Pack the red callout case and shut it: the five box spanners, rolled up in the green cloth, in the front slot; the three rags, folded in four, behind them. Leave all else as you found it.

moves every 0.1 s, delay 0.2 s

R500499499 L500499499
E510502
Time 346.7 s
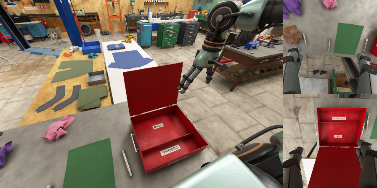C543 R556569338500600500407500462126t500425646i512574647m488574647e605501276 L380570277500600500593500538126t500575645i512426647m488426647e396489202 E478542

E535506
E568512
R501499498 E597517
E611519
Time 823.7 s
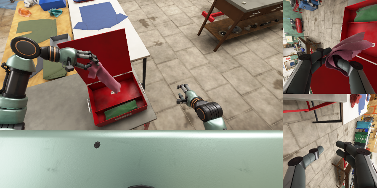C563 R558643325485564575487423563030t500476645i512523647m488523646e586617204 L441601343573562529443579477000t500505643i512496644m488493645e377598257 E500563

hold
hold
hold
hold
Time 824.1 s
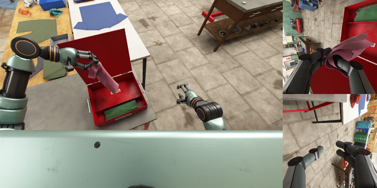C563 R558643325485564575487423563030t500476645i512523647m488523646e586617204 L441601343573562529443579477000t500505643i512496644m488493645e377598257 E500563

hold
hold
hold
hold
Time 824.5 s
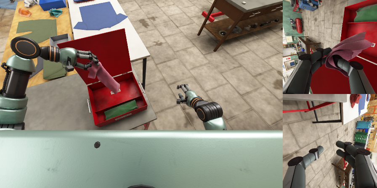C563 R558643325485564575487423563030t500476645i512523647m488523646e586617204 L441601343573562529443579477000t500505643i512496644m488493645e377598257 E500563

hold
hold
hold
hold
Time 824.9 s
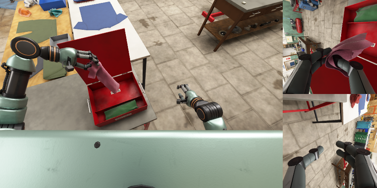C563 R558643325485564575487423563030t500476645i512523647m488523646e586617204 L441601343573562529443579477000t500505643i512496644m488493645e377598257 E500563

hold
hold
hold
hold
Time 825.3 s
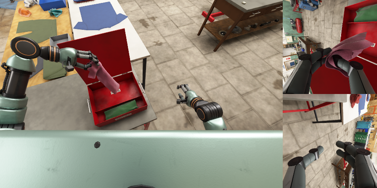C563 R558643325485564575487423563030t500476645i512523647m488523646e586617204 L441601343573562529443579477000t500505643i512496644m488493645e377598257 E500563

hold
hold
hold
hold
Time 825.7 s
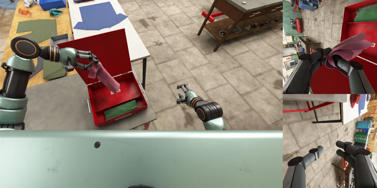C563 R558643325485564575487423563030t500476645i512523647m488523646e586617204 L441601343573562529443579477000t500505643i512496644m488493645e377598257 E500563

hold
hold
hold
hold
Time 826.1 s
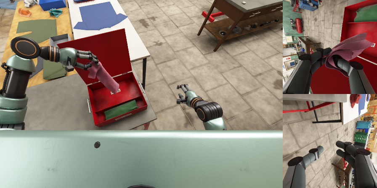C563 R558643325485564575487423563030t500476645i512523647m488523646e586617204 L441601343573562529443579477000t500505643i512496644m488493645e377598257 E500563

L497505498500500501500
L494512498
L491519498499500502500
L491525498499500504500
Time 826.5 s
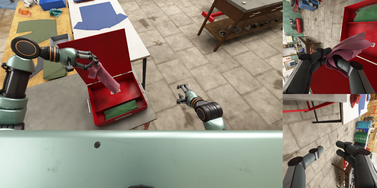C563 R558643325485564575487423563030t500476645i512523647m488523646e586617204 L440603343573562529442578477000t500505643i512496644m488493645e377598256 E500563

L493526499499500504500
L495525500498500504500
L497524500498500504500
L499522500499500504500
